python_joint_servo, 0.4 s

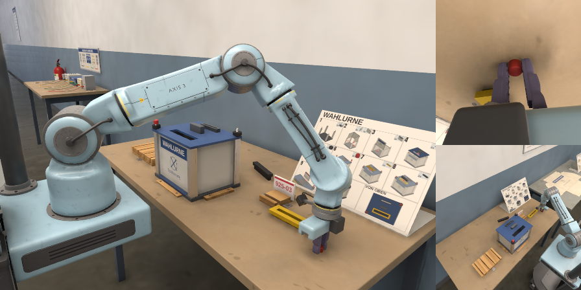R joints 24 65 -23 84 23 45 16, 527 -358 813, 0 0 -100, -100 0 0, 17. Torso joints 588. Camera -97 -738 1297, 58 76 -31, 80 -60 1
arm.servo_j([0.414, 1.132, -0.403, 1.466, 0.406, 0.778, 0.274])
arm.gripper.move(0.017)
torso.move(0.588)

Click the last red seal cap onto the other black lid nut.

arm.servo_j([0.405, 1.101, -0.415, 1.478, 0.389, 0.803, 0.274])
arm.gripper.move(0.000)
